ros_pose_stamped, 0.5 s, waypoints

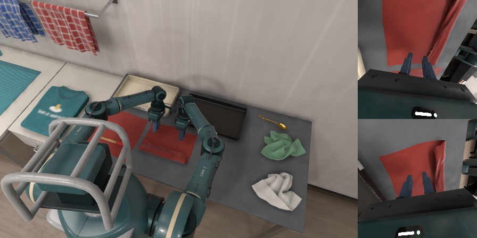R 502 -72 55, -40 -1 -92, -92 2 40, 25. L 503 73 58, -40 0 -92, -92 1 40, 26. Base. Camera -62 -287 1122, 52 21 -83, 34 -94 -3
right_pose: {position: {x: 0.5017, y: -0.0721, z: 0.0545}, orientation: {x: 0.686, y: -0.699, z: -0.139, w: 0.151}}
right_gripper: {position: 0.0252}
left_pose: {position: {x: 0.5030, y: 0.0730, z: 0.0580}, orientation: {x: 0.689, y: -0.695, z: -0.144, w: 0.147}}
left_gripper: {position: 0.0260}
base: {forward: 0.0000, left: 0.0000, turn_left: 0.000}

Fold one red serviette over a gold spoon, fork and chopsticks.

right_pose: {position: {x: 0.5232, y: -0.0720, z: 0.0571}, orientation: {x: 0.700, y: -0.713, z: -0.028, w: 0.035}}
right_gripper: {position: 0.0282}
left_pose: {position: {x: 0.5247, y: 0.0731, z: 0.0622}, orientation: {x: 0.703, y: -0.710, z: -0.030, w: 0.033}}
left_gripper: {position: 0.0316}
base: {forward: 0.0001, left: -0.0001, turn_left: 0.000}
